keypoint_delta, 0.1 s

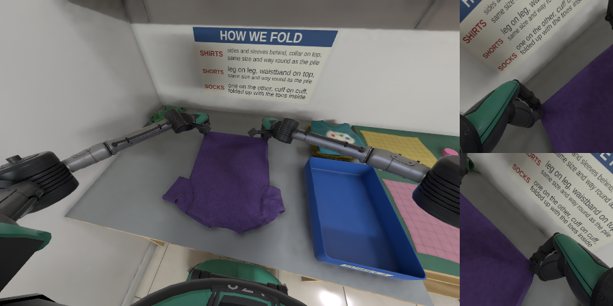R 146 476 505, -1 97 25, -6 -25 97, 0, tips 15 37 125, 21 51 126, 5 51 126, -13 47 122, -28 49 109. L -118 476 545, 9 97 23, -34 25 -91, 0, tips 15 -37 124, 21 -51 125, 6 -50 127, -13 -47 122, -28 -49 109. Base. Head 9 43. Camera 528, -1 76 65, 100 2 0

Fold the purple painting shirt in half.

R500506500t504533484i498481491m500490494r500501500l500500500 L500506500498502496502500505t504466484i499518491m499513493r500499500l500499500 B500500500 E499500
